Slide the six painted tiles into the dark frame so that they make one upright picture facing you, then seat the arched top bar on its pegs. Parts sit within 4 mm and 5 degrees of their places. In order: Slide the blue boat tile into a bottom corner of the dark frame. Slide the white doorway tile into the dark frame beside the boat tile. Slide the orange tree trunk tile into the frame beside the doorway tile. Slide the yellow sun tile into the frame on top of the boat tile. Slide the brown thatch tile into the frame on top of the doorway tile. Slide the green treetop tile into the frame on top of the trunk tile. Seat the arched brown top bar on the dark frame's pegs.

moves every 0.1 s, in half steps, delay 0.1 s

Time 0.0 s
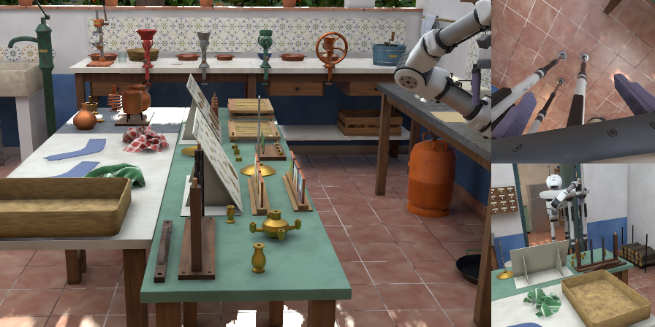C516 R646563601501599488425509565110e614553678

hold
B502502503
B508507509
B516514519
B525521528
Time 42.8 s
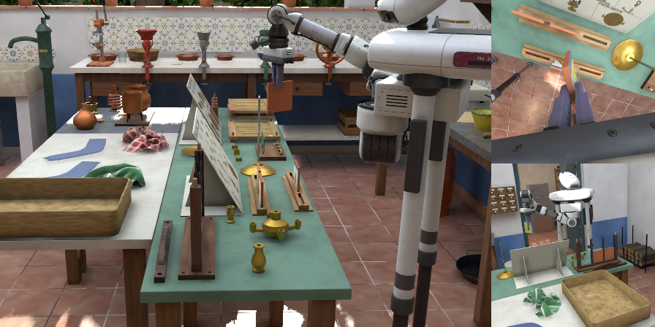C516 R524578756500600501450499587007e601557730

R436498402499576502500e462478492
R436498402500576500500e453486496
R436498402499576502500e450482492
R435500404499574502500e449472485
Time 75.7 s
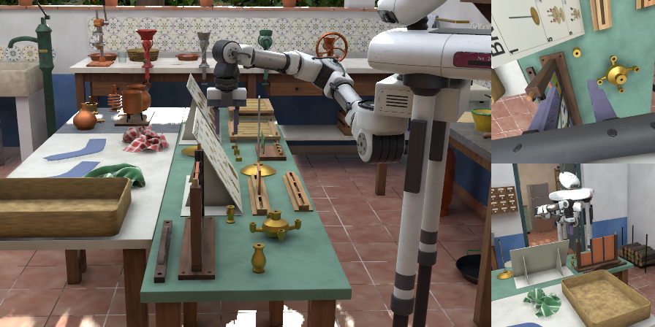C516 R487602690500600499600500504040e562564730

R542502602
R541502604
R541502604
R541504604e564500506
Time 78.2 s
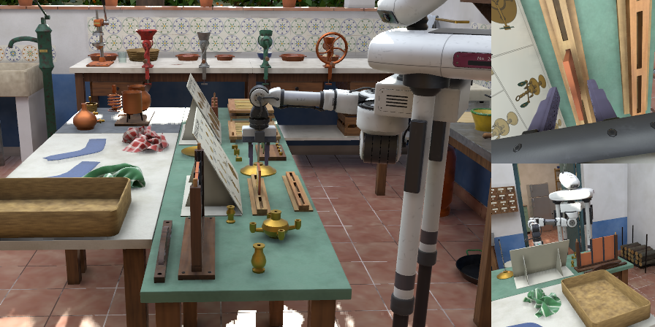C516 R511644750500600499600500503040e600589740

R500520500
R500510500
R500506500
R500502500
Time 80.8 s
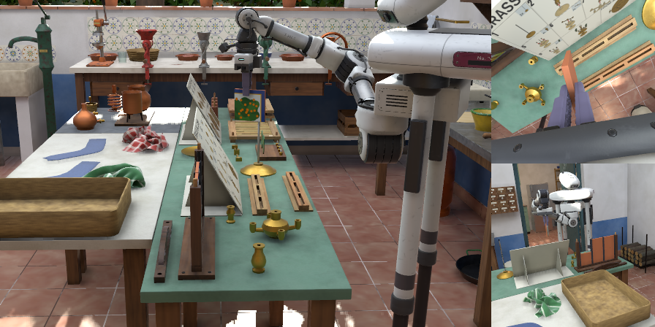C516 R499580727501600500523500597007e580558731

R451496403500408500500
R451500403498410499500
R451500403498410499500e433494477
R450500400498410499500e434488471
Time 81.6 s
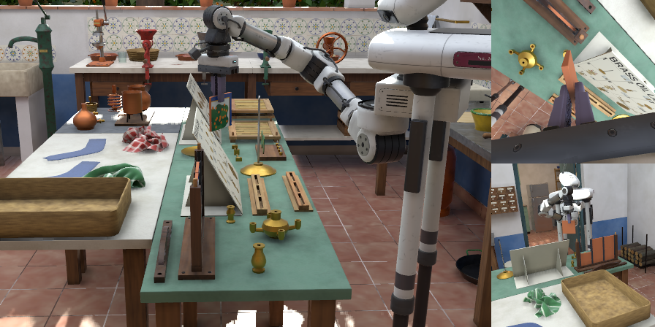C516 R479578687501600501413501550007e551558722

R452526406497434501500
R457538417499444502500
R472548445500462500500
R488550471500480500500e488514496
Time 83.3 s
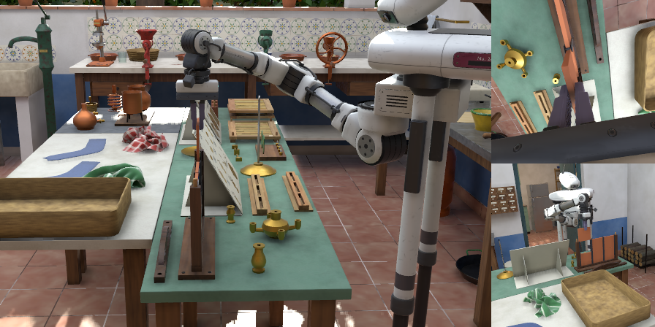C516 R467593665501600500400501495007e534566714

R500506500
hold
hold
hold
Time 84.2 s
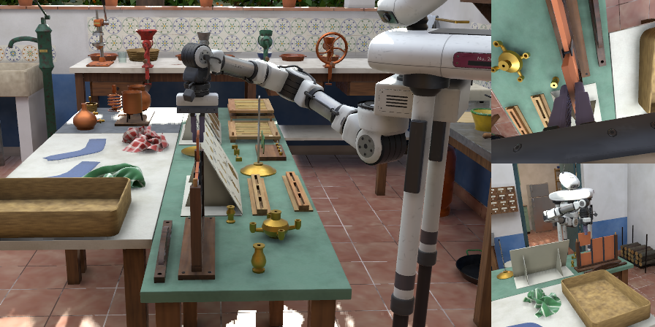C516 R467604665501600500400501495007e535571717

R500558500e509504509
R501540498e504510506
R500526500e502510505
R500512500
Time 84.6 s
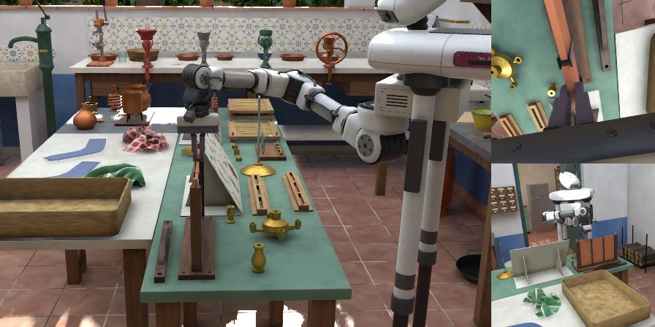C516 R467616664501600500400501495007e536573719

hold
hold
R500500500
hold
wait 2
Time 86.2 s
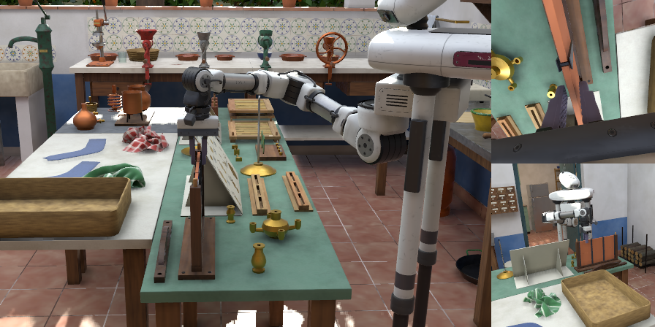C516 R467618665501600500400501495018e536573719

R500460500
R491438486
R476430468
R461442444
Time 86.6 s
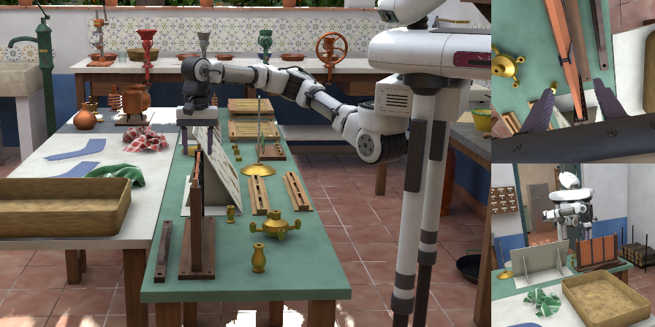C516 R466609663501600500400501495056e536570718

R450464427
R444486417
R440500415502498501500
R443518419
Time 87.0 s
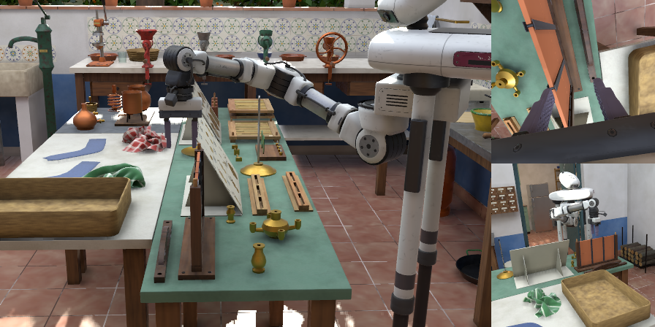C516 R455602648501600500400501495056e524565704

R447540423
R461566444
R478588468499498502500
R491598491
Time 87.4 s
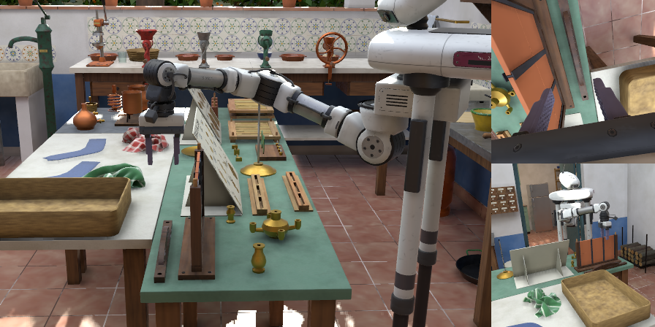C516 R446611635501600501400501495056e514569691

R498598499
R500586500
R500568500
R500542500
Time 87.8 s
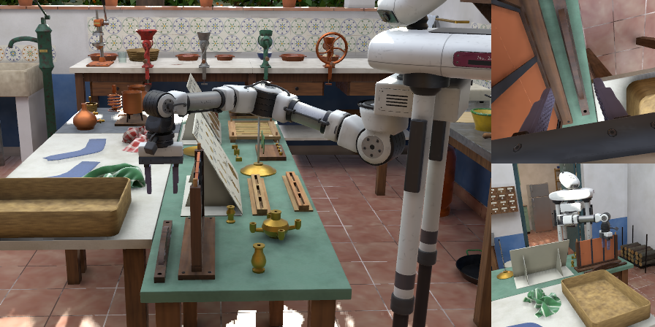C516 R445630634500600500400500494056e512578693

hold
R500504500
hold
hold
Re504484500
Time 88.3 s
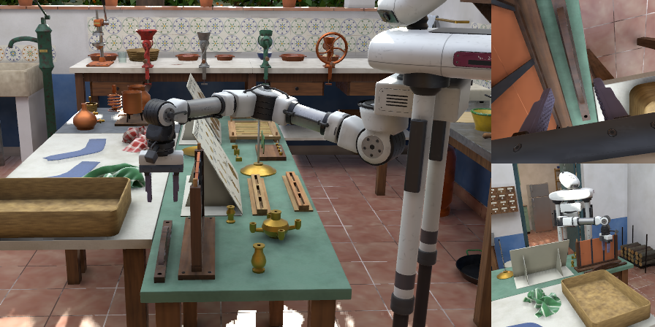C516 R445634634500600500400500494056e512580694

Re506458492
Re511440488
Re513436484
Re513438480
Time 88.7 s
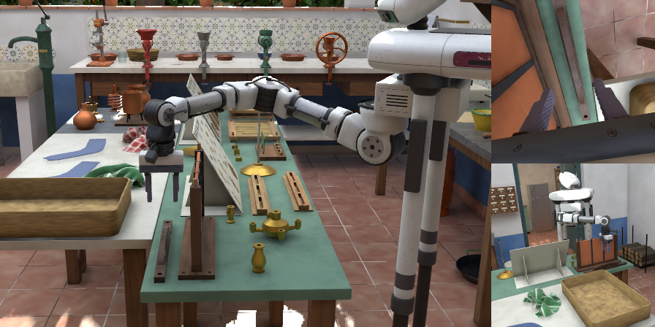C516 R445634634500600500400500494056e513573692

Re512442477
hold
Re505482491
hold
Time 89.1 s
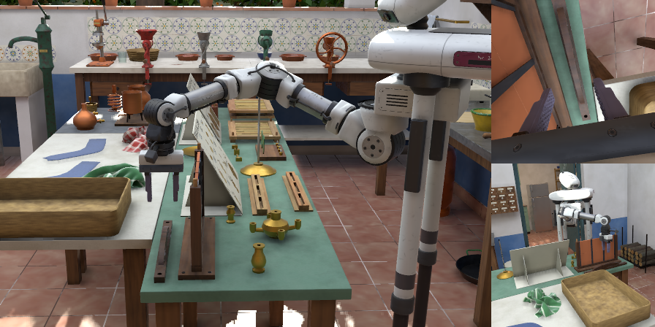C516 R445634634500600500400500494056e515563689

hold
hold
R502520501500500500494e494520508
R502540501e488540514
R499562502e486546513
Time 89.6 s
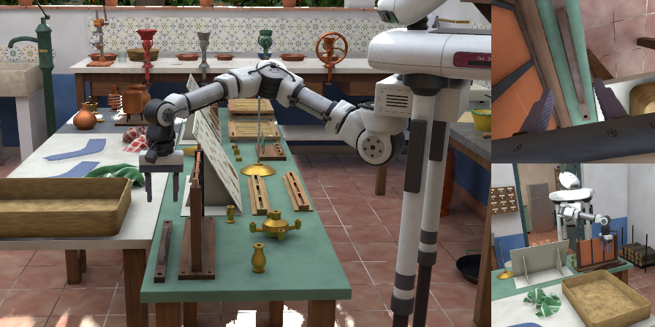C516 R445635634500600500400500494056e515563689

R499570502
R500576500
R500576500500500500500
R500574500
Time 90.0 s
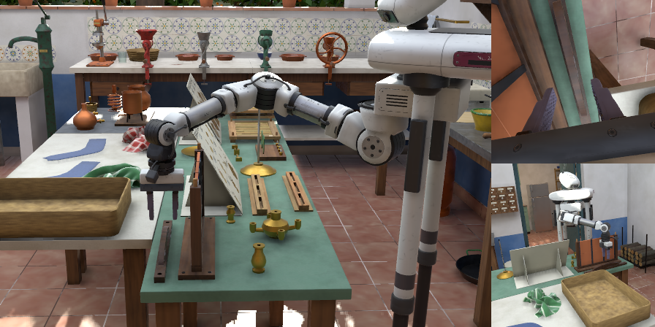C516 R445649634500600500400500494050e513572690

R502568501
R502554501500500500500
R500538500500500500460
R500522500500500500460
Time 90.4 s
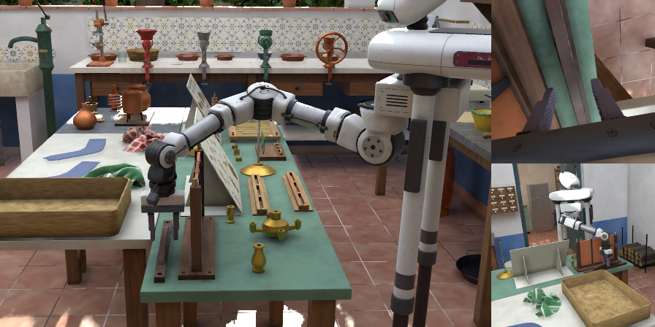C516 R446662635501600500400501494050e510579690

R500510500500500500460
hold
R500500500500500500464
hold
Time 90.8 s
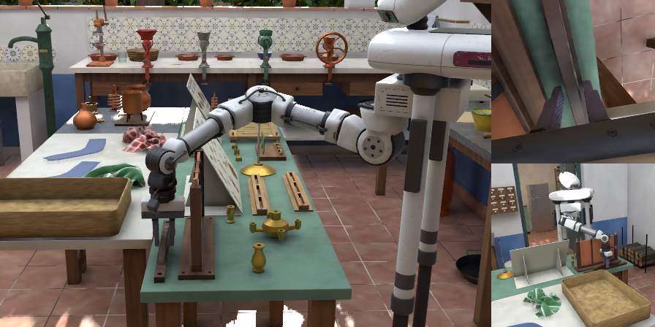C516 R445665635501600500400501494015e510580690

hold
hold
hold
hold
R500486500
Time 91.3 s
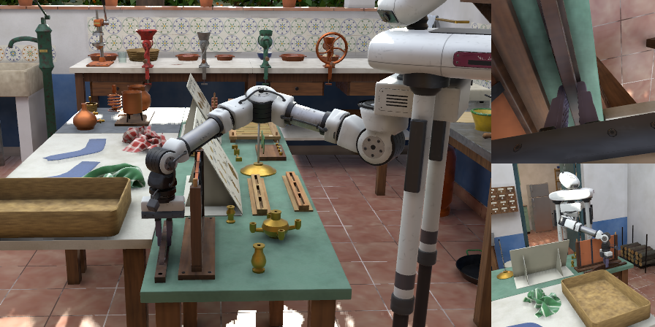C516 R446665635501600500400501494013e510580690

R500468500
R500436500
R500412500
R500396500
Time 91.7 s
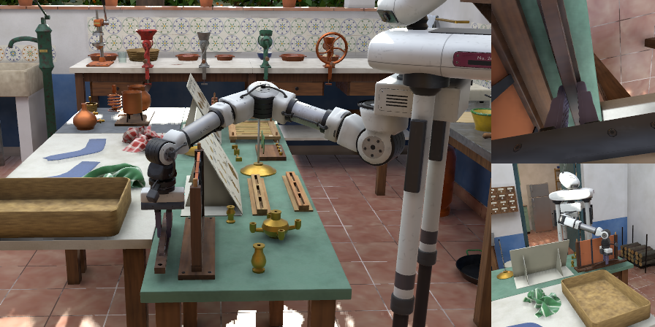C516 R446657635501600500400501494013e511577690

R500394500
R500394500e513470502
R498392499500502500500e507488504
R500392500e504492502
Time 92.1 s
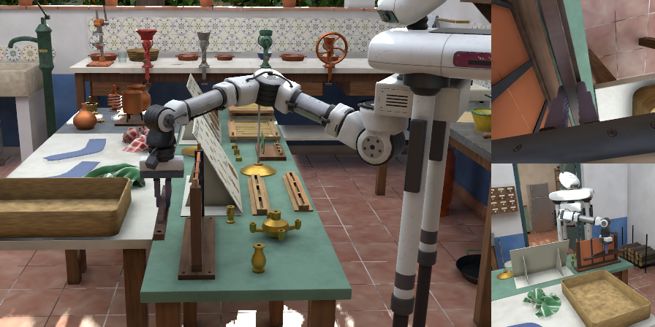C516 R446635634501600500400501494013e514568691

R500394500
R500394500
R500394500
R508394502500502500500e509468487
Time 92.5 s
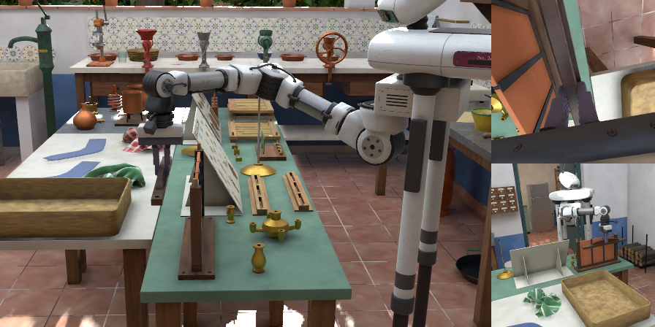C516 R446613634501600500400501495013e515564690

R523402507e511478501
R550424517e528478528
R576450523
R589482528e548496568
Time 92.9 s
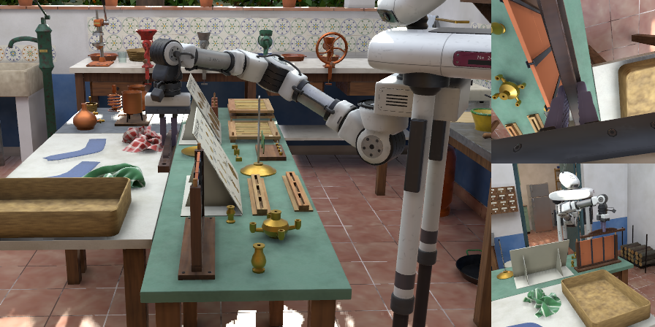C516 R453595636500600500400500495013e519558690

R586508526e539520569
R560532519
R533540510
R513530502
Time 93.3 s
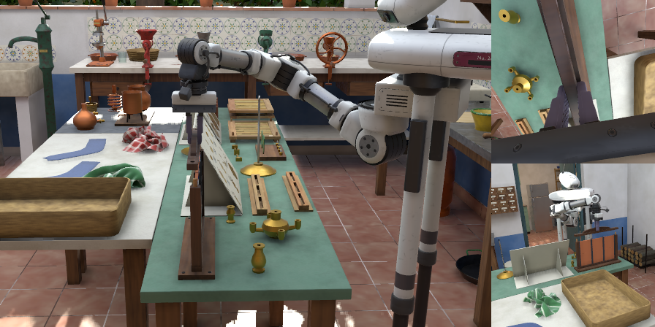C516 R467598641500600500400500495013e527559703

hold
hold
hold
R500502500
R501506498
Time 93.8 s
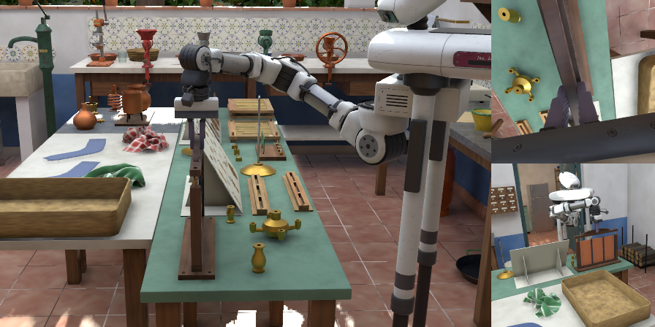C516 R468600641501600500400501495013e527561705

R501508498
R501510498
R500512500
R500512500
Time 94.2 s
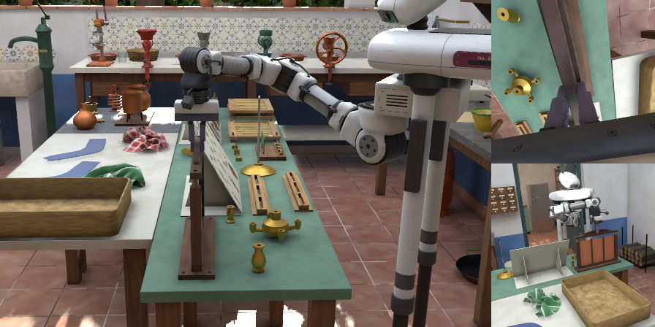C516 R468602641501600500400501495013e527562705

R500510500
R500510500
R500512500
R500512500
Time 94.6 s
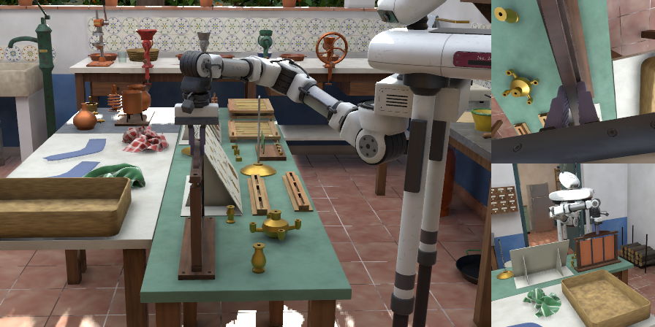C516 R468605641501600500400501495013e527563706

R502512501
R502510501
R500512500
R500510500500500500500
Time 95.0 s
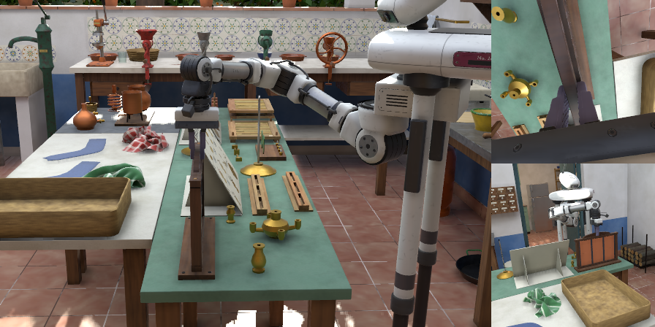C516 R468607641501600500400501496013e527564706

R500506500
hold
R500500500
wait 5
R500500500500500500515
R500500500500500500511
hold
hold
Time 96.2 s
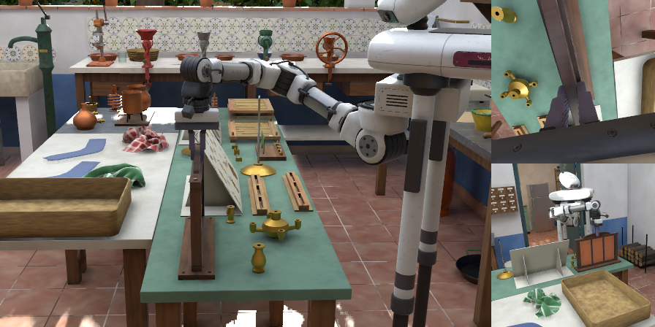C516 R468608641501600500400501496013e527564706

hold
hold
R500490500500500500536
R500462500
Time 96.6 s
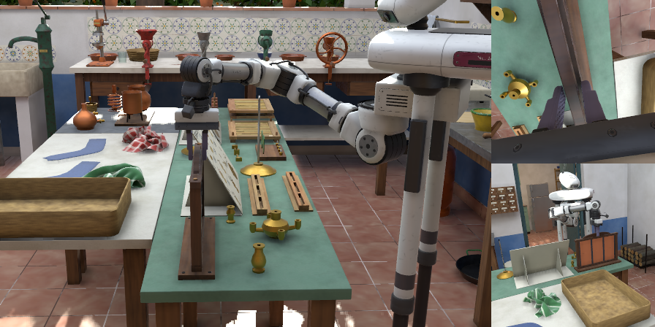C516 R468608641501600500400501496024e527564706

R500440500498502504500
R498436499495506513500
R496446500493510523500
R496460500491514531500e526504529
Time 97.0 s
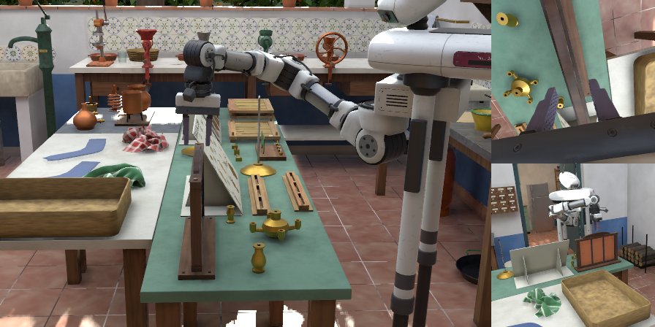C516 R468596641494600498400494498051e529560706

R496468498490516533500e523520534
R496472498487516534500e523522534
R496472498487516534500e521524533
R498472499489516535500e518528532
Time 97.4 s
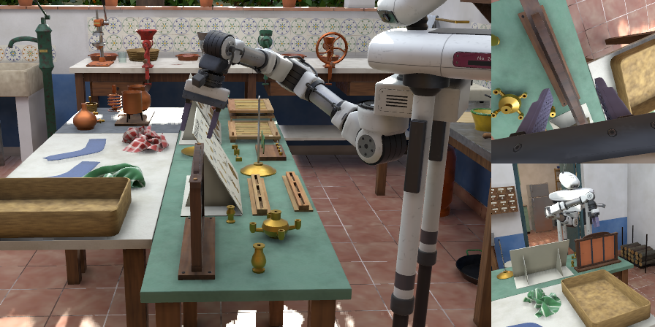C516 R467590640471595493405472510060e534562712

R500474500490516533500
R500476500490516533500
R502474501490514533500
R504472502489514535500
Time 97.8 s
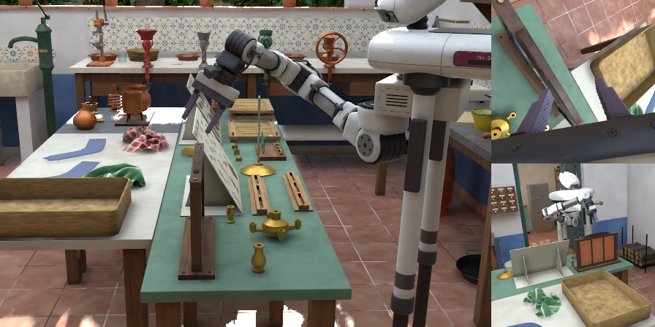C516 R467585640448585491416451524060e539565718

R506472501489516535500
R508472502488516532500
R511474501490514529500
R512476504493510523500
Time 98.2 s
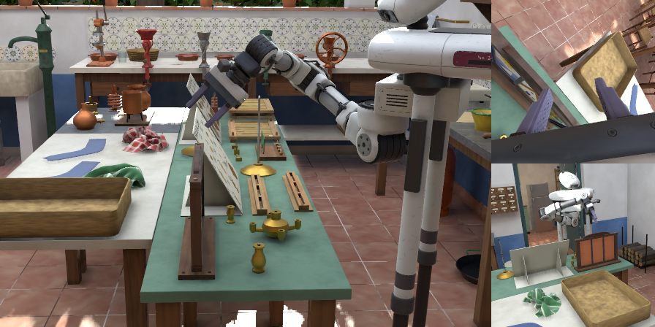C516 R468579641429570492432436536060e546565723

R508482502495508518500
R504492502
hold
R500500500500500500500
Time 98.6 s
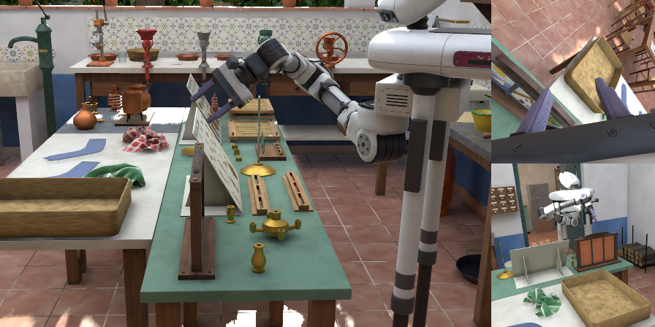C516 R470576641422562494441430541060e549565724

hold
hold
hold
hold
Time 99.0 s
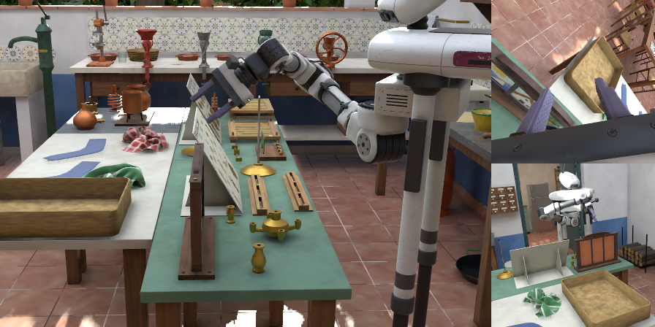C516 R470576641422562494441430541060e549565724

hold
hold
hold
hold
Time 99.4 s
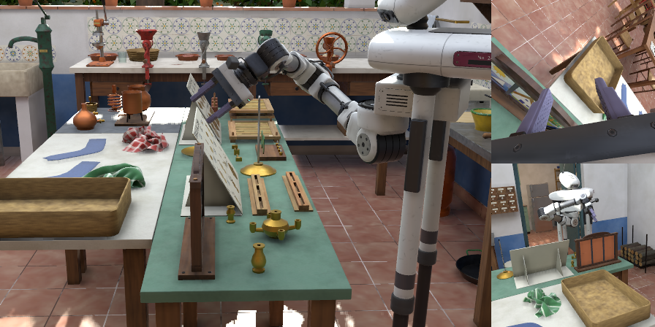C516 R470576641422562494441430541060e549565724

done
